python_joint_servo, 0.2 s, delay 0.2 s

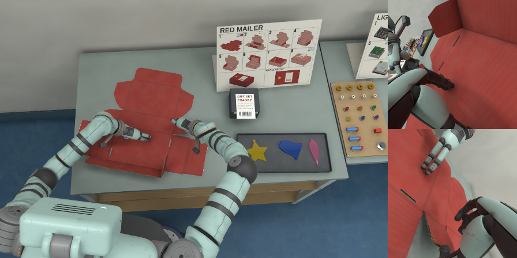R joints 85 41 -115 73 19 11 51, 581 -106 44, 28 8 -96, 30 94 17, 30, tips 12 10 91, 13 69 92, 5 37 62. L joints 36 22 -28 80 82 -78 -43, 505 74 14, 21 -2 -98, -3 100 -2, 81, tips 15 8 103, 17 -82 106, 3 -90 105. Torso joints 254. Base. Camera 66 -250 1395, 35 7 -93, 20 -98 1
right.servo_j([1.475, 0.723, -2.000, 1.269, 0.323, 0.198, 0.882])
right.gripper.move(0.030)
right.move_thumb(0.012, 0.010, 0.091)
right.move_index(0.013, 0.069, 0.092)
right.move_middle(0.005, 0.037, 0.062)
left.servo_j([0.622, 0.377, -0.493, 1.399, 1.428, -1.354, -0.747])
left.gripper.move(0.081)
left.move_thumb(0.015, 0.008, 0.103)
left.move_index(0.017, -0.082, 0.106)
left.move_middle(0.003, -0.090, 0.105)
torso.move(0.254)
base.move(0.000, 0.000, 0.000)

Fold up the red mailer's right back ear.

right.servo_j([1.539, 0.729, -2.024, 1.318, 0.346, 0.176, 0.924])
right.gripper.move(0.026)
right.move_thumb(0.016, 0.013, 0.089)
left.servo_j([0.626, 0.368, -0.504, 1.376, 1.404, -1.350, -0.751])
left.gripper.move(0.066)
left.move_thumb(0.017, 0.006, 0.103)
left.move_index(0.021, -0.077, 0.107)
left.move_middle(0.003, -0.089, 0.105)
torso.move(0.253)
